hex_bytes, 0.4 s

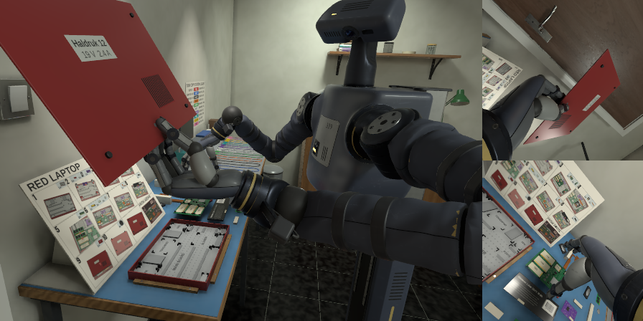R -127 348 1005, 0 100 0, -99 0 -10, 96, tips 15 -12 123, 21 106 124, 4 106 125, -13 107 122, -28 104 102. L -106 79 394, -50 -86 9, 86 -50 6, 0, tips 15 -42 123, 20 -54 125, 5 -51 125, -11 -48 118, -28 -53 108. Base. Camera 522, 1 29 96, 100 -4 0

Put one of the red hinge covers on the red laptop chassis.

8008008008008008002E28008008007BD8017FF80D5406B380D53B73383360183F800800800800800800FFF800800800800800800800800800800800800800800800800800800
